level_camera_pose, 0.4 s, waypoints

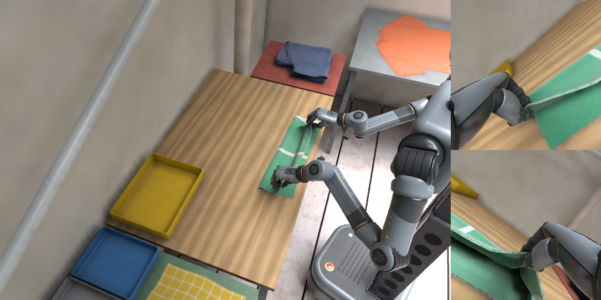R 389 1163 1175, -54 81 25, -73 -59 34, 0, tips 17 37 124, 24 51 125, 6 49 125, -13 48 121. L 218 1168 844, -15 99 6, 90 16 -41, 1, tips 17 -32 124, 24 -48 124, 6 -49 125, -13 -48 121. Base. Camera 1234, 0 75 66, 100 0 0
R597791544446581525427441534000t500500500i500500500m500500500r500500500 L554792461485599506590516459001t500500500i500500500m500500500r500500500 B500500500

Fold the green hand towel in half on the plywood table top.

R594787547457588521421452539000t504531486i498481491m500492496 L552788464480598509588522458000t503470488i499515493m500509495r499500500
